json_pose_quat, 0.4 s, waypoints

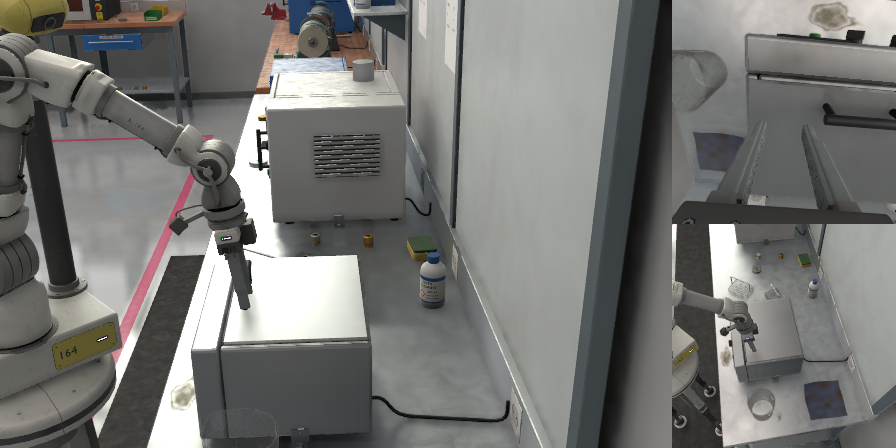R 348 288 273, 9 11 -99, -75 66 1, 41. Camera 1312 -371 895, -68 62 -39, 68 73 -2
{"arm": {"position": [0.348, 0.288, 0.273], "rotation": [0.063, -0.409, 0.910, 0.032], "gripper": 0.041}}

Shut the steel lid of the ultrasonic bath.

{"arm": {"position": [0.332, 0.270, 0.336], "gripper": 0.080}}
